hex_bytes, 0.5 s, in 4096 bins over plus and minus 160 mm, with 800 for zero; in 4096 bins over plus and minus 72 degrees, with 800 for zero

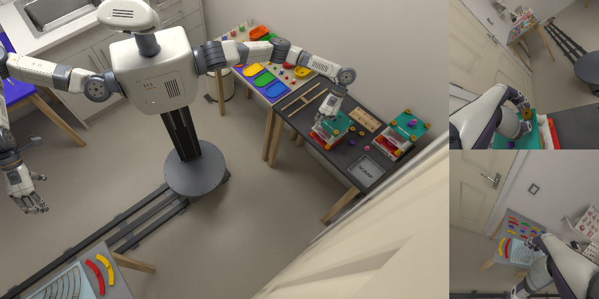R -672 872 311, 0 100 0, 30 0 -95, 96, tips 15 -12 123, 21 106 124, 4 106 125, -13 107 122, -28 104 102. L 390 1112 745, -1 100 0, 58 1 82, 20, tips 15 -28 124, 24 -65 126, 7 -62 125, -10 -42 56, -22 -42 51. Base. Camera 1276, -5 88 47, 100 6 0

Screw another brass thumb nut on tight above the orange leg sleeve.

8008008008008008000008008008008008008008008008008008008008008008008108217FD7F87FE295AA97FE8238017FF7CA7F47FE79B8028028128707FE821853800800800
